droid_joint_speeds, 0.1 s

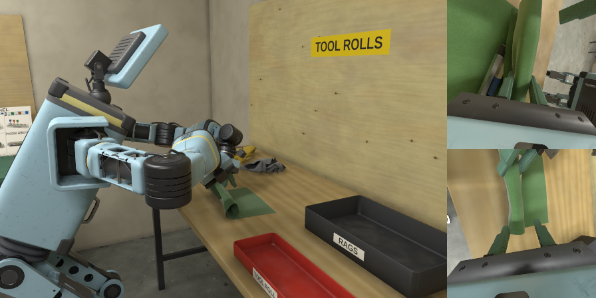R joints 118 71 -87 135 69 -62 -26, 473 -233 100, 48 30 -82, 86 0 51, 51. L joints 107 -2 -73 60 101 -92 -26, 494 -106 57, -42 -34 -84, -90 3 44, 30. Torso joints 345. Base. Camera 50 -1236 501, 37 90 -24, 92 -39 -2

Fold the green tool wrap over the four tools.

[0.04, 0.01, 0.04, -0.31, 0.55, -0.06, -0.44, 0.54, 0.03, 0.25, -0.07, 0.72, -0.45, 0.37, 0.22, 0.76, 0.000, 0.000, 0.000, 0.00]
